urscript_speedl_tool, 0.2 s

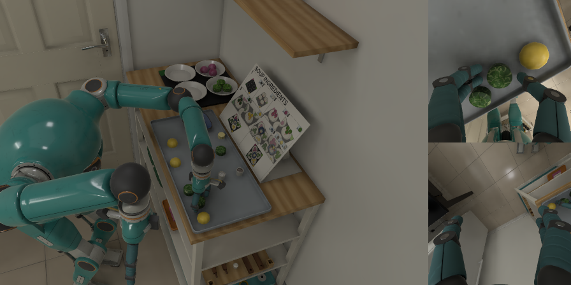R -114 727 399, 0 100 0, 15 0 99, 126, tips 0 -75 146, 12 74 147, -12 74 147. L 19 1015 752, 0 100 0, -33 0 -94, 60, tips 0 39 145, 12 -38 147, -12 -38 146. Base. Camera 1039, 5 69 72, 100 -7 0

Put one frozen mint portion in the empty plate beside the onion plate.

speedl(in_tool([0.000, 0.000, 0.000, 0.00, 0.00, 0.00]), a=5) # right
rq_move(0) # right
set_thumb([0.000, 0.000, 0.000]) # right
set_index([0.000, 0.000, 0.000]) # right
set_middle([0.000, 0.000, 0.000]) # right
speedl(in_tool([-0.002, 0.001, -0.001, 0.00, 0.00, 0.00]), a=5) # left
rq_move(137) # left
set_thumb([0.000, -0.011, 0.000]) # left
set_index([0.000, 0.011, 0.000]) # left
set_middle([0.000, 0.011, 0.000]) # left
set_base([0.000, 0.000, 0.00])
